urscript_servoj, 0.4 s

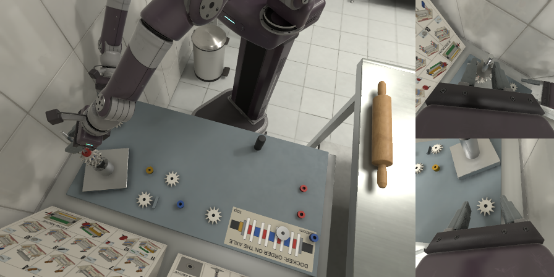R joints -1 59 72 17 99 32 45, 583 -63 77, 51 54 -67, 72 -69 0, 67. L joints 0 55 24 54 79 23 78, 715 107 261, 62 -38 -68, -53 -85 -1, 35. Torso joints 825. Base. Camera 593 533 849, -26 -33 -91, -80 61 1
servoj([-0.0143, 1.0330, 1.2546, 0.2914, 1.7270, 0.5646, 0.7854]) # right
rq_move(74) # right
servoj([0.0067, 0.9587, 0.4200, 0.9455, 1.3839, 0.4029, 1.3640]) # left
rq_move(160) # left
set_torso([0.825])
set_base([0.000, 0.000, 0.0000])

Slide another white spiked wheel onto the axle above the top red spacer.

servoj([-0.0141, 1.0321, 1.2564, 0.2910, 1.7280, 0.5654, 0.7839]) # right
servoj([0.0083, 1.0514, 0.4896, 0.8246, 1.4961, 0.3979, 1.2406]) # left
rq_move(73) # left
set_base([0.000, 0.000, -0.0003])
